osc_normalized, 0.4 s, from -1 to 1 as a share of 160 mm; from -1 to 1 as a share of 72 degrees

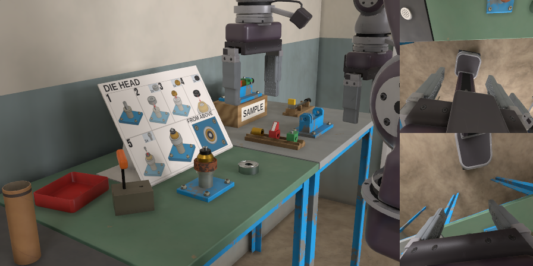R 310 -151 244, 0 0 -100, 0 100 0, 94. L 400 86 304, 0 0 -100, 0 -100 0, 94. Base. Camera -102 649 456, 72 -63 -29, -66 -75 -2

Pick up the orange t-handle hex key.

[0.011, -0.002, -0.003, 0.000, 0.000, 0.000, -1.00, 0.012, -0.002, -0.004, 0.000, 0.000, 0.000, -1.00, 0.453, -0.138, 0.000]
